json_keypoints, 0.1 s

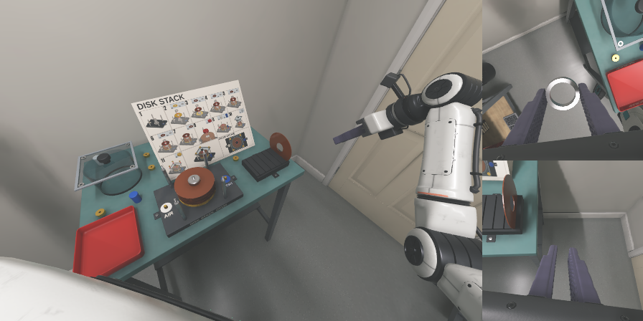R 664 -199 1031, 45 35 -82, 61 -80 0, 18. L 179 702 1174, 0 0 -100, 53 -84 0, 51. Base. Head 15 45. Camera 148 21 1368, 69 18 -71, 25 -97 0
{"right": {"points": [609.8, -240.5, 1129.2, 652.7, -183.9, 1030.6, 675.8, -214.2, 1030.6]}, "left": {"points": [179.1, 702.8, 1293.8, 198.3, 672.5, 1173.9, 160.5, 732.2, 1173.6]}, "base": [0.0, 0.0, 0.000], "head": [0.255, 0.783]}

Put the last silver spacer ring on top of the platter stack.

{"right": {"points": [610.1, -241.5, 1128.4, 653.1, -184.7, 1030.0, 676.2, -215.0, 1030.0]}, "left": {"points": [180.9, 701.6, 1293.9, 197.0, 675.5, 1173.9, 164.2, 727.4, 1173.9]}, "base": [-37.4, -1.6, 0.087]}
